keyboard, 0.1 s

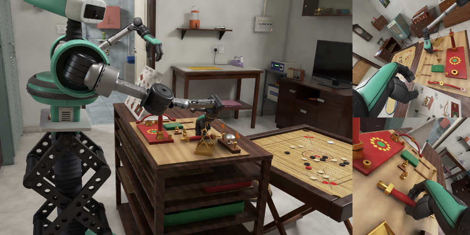R 139 539 1485, 0 100 0, -33 0 95, 21, tips 15 30 124, 23 66 125, 6 65 125, -10 40 66, -22 39 60. L -119 210 1838, 6 100 -3, -87 7 49, 28, tips 15 -25 125, 23 -68 125, 7 -68 126, -10 -40 66, -21 -39 60. Base. Camera 563, 1 29 96, 100 -3 0

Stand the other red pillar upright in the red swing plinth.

R> x8 L> x1
